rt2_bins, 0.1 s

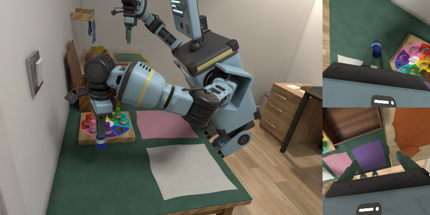R 468 -249 321, 0 0 -100, 0 -100 0, 110. L 586 452 152, 1 0 -100, 25 -97 0, 21. Base. Camera 547 1063 551, -21 -87 -44, -98 19 11

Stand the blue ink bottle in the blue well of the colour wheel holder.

0 128 128 128 128 128 128 0 124 115 129 128 128 123 219 128 128 128
